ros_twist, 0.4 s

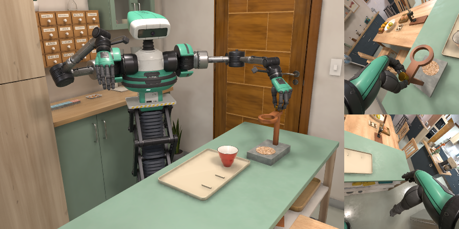R 464 -245 396, 0 0 -100, 100 0 0, 96, tips 15 -12 123, 21 106 124, 4 106 125, -13 107 122, -28 104 102. L 523 524 230, -1 1 -100, -100 -3 1, 22, tips 16 -28 124, 24 -64 125, 6 -65 124, -10 -40 59, -21 -40 54. Base. Camera 1775 -295 674, -92 22 -31, 24 97 -3

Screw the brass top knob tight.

right_twist: {linear: {x: 0.000, y: 0.000, z: 0.000}, angular: {x: 0.00, y: 0.00, z: 0.00}}
right_gripper: {position: 0.096}
right_thumb: {thumb_x: 0.000, thumb_y: 0.000, thumb_z: 0.000}
right_index: {index_x: 0.000, index_y: 0.000, index_z: 0.000}
right_middle: {middle_x: 0.000, middle_y: 0.000, middle_z: 0.000}
right_ring: {ring_x: 0.000, ring_y: 0.000, ring_z: 0.000}
right_little: {little_x: 0.000, little_y: 0.000, little_z: 0.000}
left_twist: {linear: {x: -0.001, y: -0.001, z: 0.001}, angular: {x: 0.00, y: 0.01, z: -1.77}}
left_gripper: {position: 0.007}
left_thumb: {thumb_x: 0.000, thumb_y: 0.000, thumb_z: 0.000}
left_index: {index_x: 0.000, index_y: 0.000, index_z: 0.000}
left_middle: {middle_x: 0.000, middle_y: 0.000, middle_z: 0.000}
left_ring: {ring_x: 0.000, ring_y: -0.002, ring_z: -0.003}
left_little: {little_x: -0.001, little_y: -0.002, little_z: -0.003}
cmd_vel: {linear: {x: 0.000, y: 0.000}, angular: {z: 0.000}}
